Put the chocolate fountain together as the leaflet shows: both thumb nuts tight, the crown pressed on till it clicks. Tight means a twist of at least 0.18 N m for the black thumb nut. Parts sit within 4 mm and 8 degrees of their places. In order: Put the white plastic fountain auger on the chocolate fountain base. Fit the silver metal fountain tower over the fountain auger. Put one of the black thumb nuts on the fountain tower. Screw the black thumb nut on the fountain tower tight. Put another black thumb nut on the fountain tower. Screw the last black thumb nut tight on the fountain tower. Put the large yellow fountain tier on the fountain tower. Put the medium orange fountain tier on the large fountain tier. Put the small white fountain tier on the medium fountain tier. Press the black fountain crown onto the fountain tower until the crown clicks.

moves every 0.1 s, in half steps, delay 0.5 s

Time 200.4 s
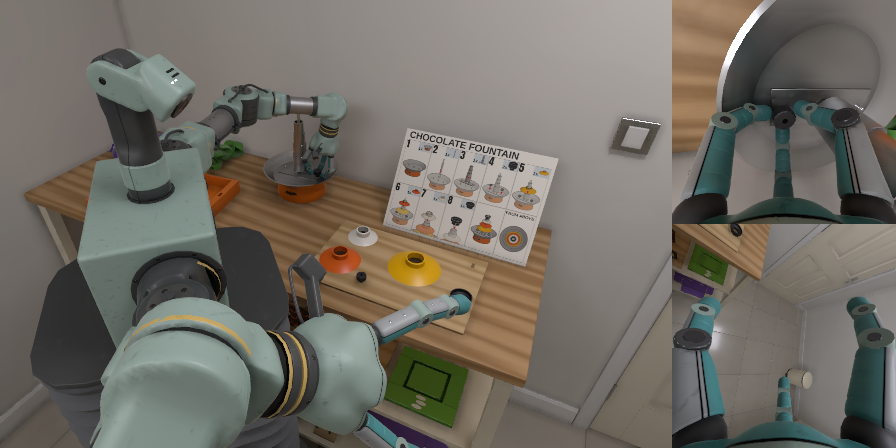C536 R518593319569557544569464438142t500418647i571541647m429541647e445608255 L486681573476597510410482461027t500523647i515483646m484489645e437611538

hold
L496498500502498499500i499502499
hold
L497498499i497501499
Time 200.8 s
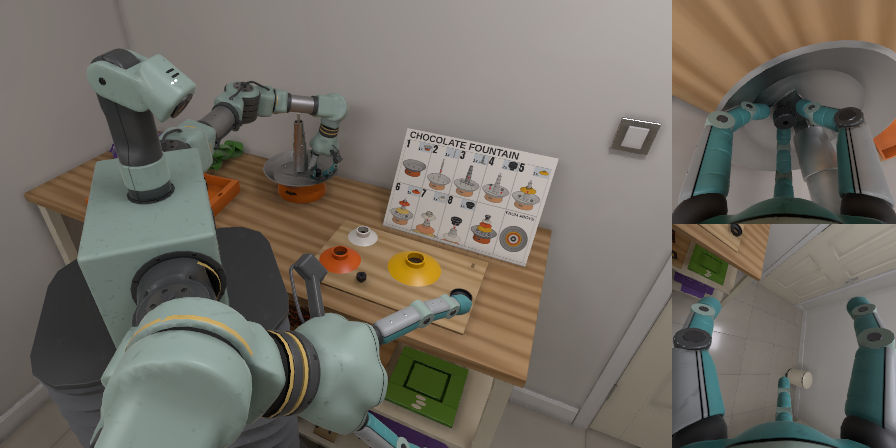C536 R518593319569557544569464438142t500418647i571541647m429541647e445608255 L486681572476597510460500408031t500524647i520484647m482489645e438609538

L497498499500502500500t500496500i499501499m502501501
L497498499498508501500t500495500i499501500m503502501
L497498499495520503500t500495500
L499498498485558506500t500495500m504503500
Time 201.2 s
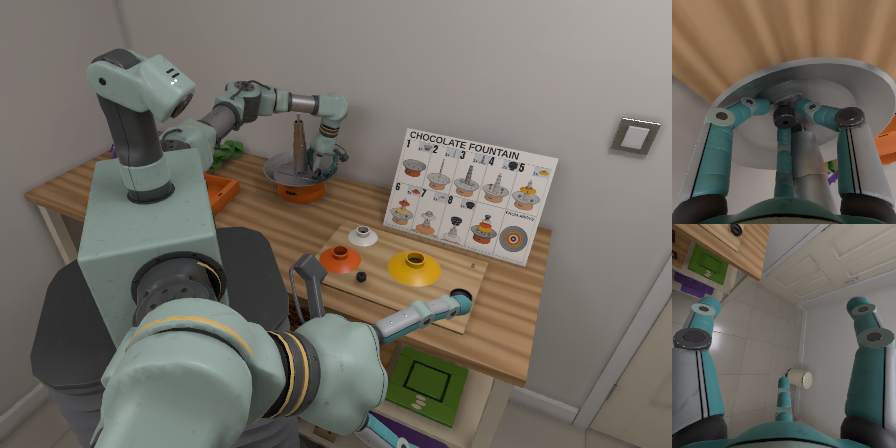C536 R518593319569557544569464438142t500418647i571541647m429541647e445608255 L486681573476597510470503405033t500525647i522487647m480489646e437609538

L499498498476596511500t500497499i495503498m504502498
L500496500470624512500t500491495i487507494m512506493
L498496501468632513500t500484492i480512489m519510488
L500496500468628513500t500483491i480512488m521511487e504506500
